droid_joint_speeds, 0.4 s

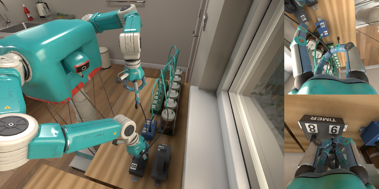R joints 75 56 -95 95 71 -50 13, 525 -262 60, 28 6 -96, 60 77 23, 5, tips 0 -7 121, 14 0 123, 0 11 122, -6 0 120. L joints 108 11 -83 66 107 -83 101, 446 -85 271, 2 -1 -100, -90 -44 -2, 0, tips 0 6 111, 75 0 122, 0 -6 111, -76 0 122. Torso joints 472. Base. Camera 628 -539 672, -24 72 -66, 96 29 -4

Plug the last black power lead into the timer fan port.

[0.04, 0.04, 0.02, 0.05, 0.04, -0.05, -0.01, 1.00, 0.000, 0.000, 0.000, 0.000, 0.000, 0.000, 0.000, 0.000, 0.000, 0.000, 0.000, 0.000, 0.00, 0.00, 0.00, 0.00, 0.00, 0.00, 0.00, 1.00, 0.000, 0.000, 0.000, 0.000, 0.000, 0.000, 0.000, 0.000, 0.000, 0.000, 0.000, 0.000, 0.000, 0.000, 0.000, 0.000]
